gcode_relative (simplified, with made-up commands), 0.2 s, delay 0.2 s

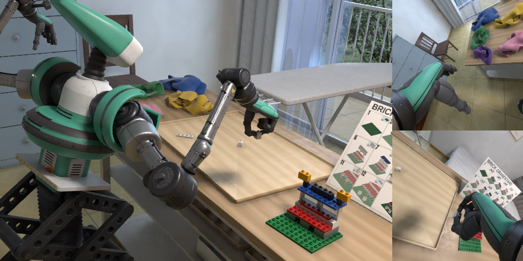R 357 -482 183, 1 0 -100, 95 -31 1, 4, tips 18 33 106, 18 60 108, 6 44 63, -10 43 56, -22 42 51. L 196 471 289, -2 0 -100, -90 -43 2, 96, tips 15 12 123, 21 -106 124, 4 -106 125, -13 -107 122, -28 -104 102. Base. Camera -658 -1230 719, 66 65 -39, 72 -70 5

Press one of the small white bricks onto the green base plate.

T1 G91 G1 X-19.0 Y-42.7 Z-11.3 A-0.5 B0.2 C2.1 S0.1
